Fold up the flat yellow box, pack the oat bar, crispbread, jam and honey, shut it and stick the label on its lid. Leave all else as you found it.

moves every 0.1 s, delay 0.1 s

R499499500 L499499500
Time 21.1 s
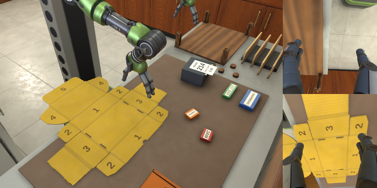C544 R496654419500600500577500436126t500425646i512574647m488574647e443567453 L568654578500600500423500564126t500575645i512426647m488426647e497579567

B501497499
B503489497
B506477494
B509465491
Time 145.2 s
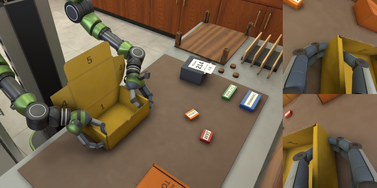C544 R465672361571563468439533428005t500485644i512503643m488510646e356606417 L505670404539560430436463433018t500520644i512487644m488482645e429606497

hold
L500498502501498501500t500484493i500505498m500511496
L499498502503498502500t500494498i500502499m500504499
L498498502505497503500t500501500i500499500m500499500
L497498502505497503500t500502500i500498500m500498500
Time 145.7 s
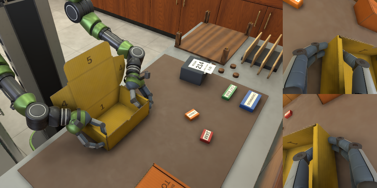C544 R465672361571563468439533428005t500485644i512504643m488511646e356606417 L505670404539562432437465431020t500521645i512487644m488481645e429606498

L497499502505498503500t500502500i500496500m500497500
L497499501505498502500t500503499i500495500m500495500
L497499501504499502500m500497500
L498499501
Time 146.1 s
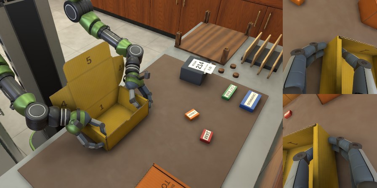C544 R465672361571563468439533428005t500485644i512504643m488511646e356606418 L504670404539567437440467427030t500527645i512482644m488477645e428606499

Lt500499500
Lt500498500
Lt500497500
hold
L498500501503501501500
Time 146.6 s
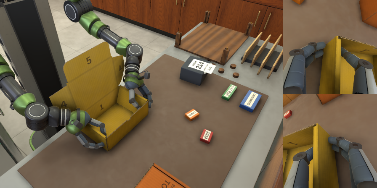C544 R465672361571563468438532428005t500485644i512504643m488511646e356606418 L504670404538568438440467427031t500527645i512481644m488477645e428606499

L496501502508503504500t500496499
L495501502513505507500
L495501503516505509500
L495502503517505510500
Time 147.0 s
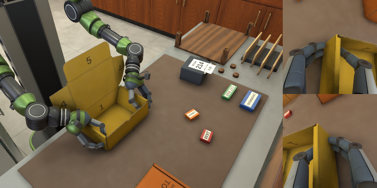C544 R465672361571563468438532428005t500485644i512504643m488511646e356606418 L503671405533575443439471426029t500526644i512481644m488477645e430606498

L494502503518504510500
L495503503518504509500
L495503502518504509500
L495503502518504508500
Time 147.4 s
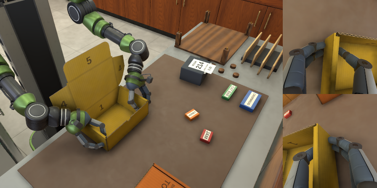C544 R465672361571563468438532428005t500485644i512504643m488511646e356606418 L501672406521588458438479424029t500525644i512481644m488477645e435606494

L495503502519503508500
L497503502516502507500t500498500
hold
hold
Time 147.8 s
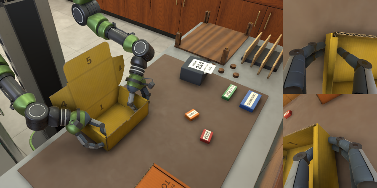C544 R465672361570563468438532428005t500485644i512504643m488511646e356606418 L499674407512596476437489423028t500525644i512481644m488477645e440606489

L499499501t500499500
hold
hold
L499501501501500499500
L499503502t500501501i500495502m500497501
